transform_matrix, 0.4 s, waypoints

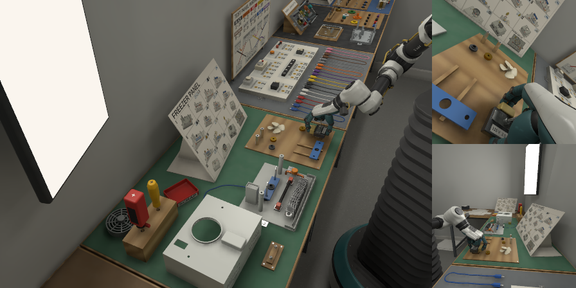R 234 -409 31, 0 1 -100, 50 -87 -1, 57, tips 15 11 124, 24 83 125, 6 83 125, -10 40 61, -21 40 55. Base. Camera 1183 322 927, -41 -65 -64, -83 55 -3
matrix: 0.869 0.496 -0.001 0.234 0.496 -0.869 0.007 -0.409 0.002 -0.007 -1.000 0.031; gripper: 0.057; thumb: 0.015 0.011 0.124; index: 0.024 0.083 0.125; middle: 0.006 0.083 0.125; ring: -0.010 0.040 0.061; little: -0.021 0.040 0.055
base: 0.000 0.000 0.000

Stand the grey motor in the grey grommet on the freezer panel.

matrix: 0.856 0.517 -0.003 0.264 0.517 -0.856 0.009 -0.400 0.003 -0.009 -1.000 0.079; gripper: 0.042; thumb: 0.016 0.029 0.122; index: 0.023 0.074 0.125; middle: 0.006 0.074 0.124; ring: -0.010 0.041 0.058; little: -0.021 0.041 0.053
